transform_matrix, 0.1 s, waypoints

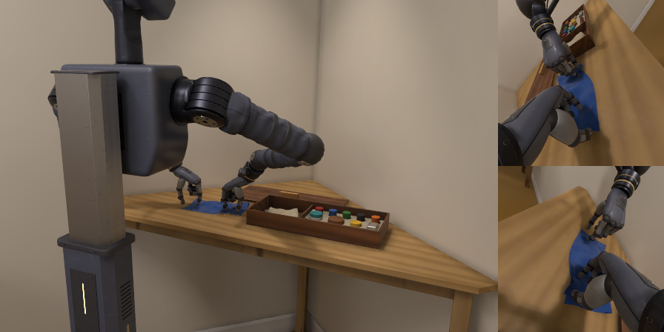R 486 -88 15, 0 0 -100, 8 100 0, 14, tips 15 27 124, 15 68 125, 6 44 72, -10 41 64, -21 39 58. L 467 79 27, 1 0 -100, -29 96 0, 26, tips 15 -18 124, 15 -75 125, 7 -43 74, -10 -40 66, -21 -39 60. Base. Camera -895 -743 550, 89 38 -24, 39 -92 1
right matrix: -0.997 0.077 0.001 0.486 0.077 0.997 0.000 -0.088 -0.001 0.000 -1.000 0.015; gripper: 0.014; thumb: 0.015 0.027 0.124; index: 0.015 0.068 0.125; middle: 0.006 0.044 0.072; ring: -0.010 0.041 0.064; little: -0.021 0.039 0.058
left matrix: -0.958 -0.288 0.006 0.467 -0.288 0.958 0.001 0.079 -0.005 -0.001 -1.000 0.027; gripper: 0.026; thumb: 0.015 -0.018 0.124; index: 0.015 -0.075 0.125; middle: 0.007 -0.043 0.074; ring: -0.010 -0.040 0.066; little: -0.021 -0.039 0.060
base: 0.000 0.000 0.000

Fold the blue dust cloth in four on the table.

right matrix: -0.997 0.077 -0.001 0.486 0.077 0.997 -0.001 -0.089 0.001 -0.001 -1.000 0.013; gripper: 0.027; thumb: 0.015 0.016 0.124; index: 0.015 0.078 0.125; middle: 0.006 0.044 0.073; ring: -0.010 0.041 0.066; little: -0.021 0.039 0.060
left matrix: -0.958 -0.286 0.005 0.469 -0.286 0.958 0.001 0.071 -0.005 0.000 -1.000 0.030; little: -0.021 -0.039 0.059
